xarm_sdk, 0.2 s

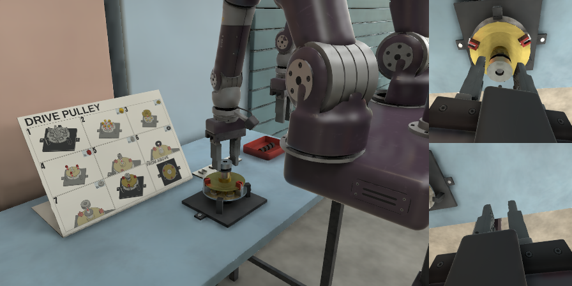R 373 -204 1036, 0 1 -100, 1 -100 -1, 25. L 387 47 964, 0 0 -100, -25 -97 0, 46. Base. Camera -162 676 1344, 64 -68 -36, -73 -68 0
right.set_servo_cartesian([373.3, -204.0, 1036.0, -179.7, -0.3, 0.7])
right.set_gripper_position(223)
left.set_servo_cartesian([386.6, 46.7, 964.1, -180.0, 0.2, -14.7])
left.set_gripper_position(415)
base.move(0.0, 0.0, 0.0)

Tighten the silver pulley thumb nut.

right.set_servo_cartesian([373.2, -204.0, 1036.1, -179.6, -0.3, 0.7])
left.set_servo_cartesian([386.9, 46.9, 964.3, -179.9, 0.3, 14.3])
